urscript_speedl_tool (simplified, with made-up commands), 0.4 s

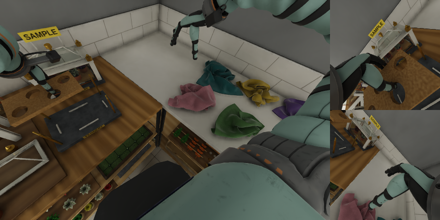R 80 205 370, 0 100 0, -67 0 74, 81, tips 13 -10 103, 18 89 104, 3 90 105. L -344 294 258, 0 100 0, 70 0 -71, 48, tips 13 -9 104, 20 -70 105, 5 -70 105. Base. Head -31 49. Camera 490, 7 84 53, 100 -9 0

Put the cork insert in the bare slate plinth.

right: speedl(in_tool([0.002, 0.000, -0.001, 0.00, 0.00, 0.00]), a=5)
right: rq_move(0)
right: set_thumb([0.000, 0.000, 0.000])
right: set_index([0.000, 0.000, 0.000])
right: set_middle([0.000, 0.000, 0.000])
left: speedl(in_tool([0.000, 0.001, -0.001, -0.01, 0.01, 0.00]), a=5)
left: rq_move(148)
left: set_thumb([0.000, 0.002, 0.000])
left: set_index([0.000, 0.000, 0.000])
left: set_middle([0.000, 0.000, 0.000])
set_base([0.009, -0.045, -0.118])
set_head([0.00, 0.00])
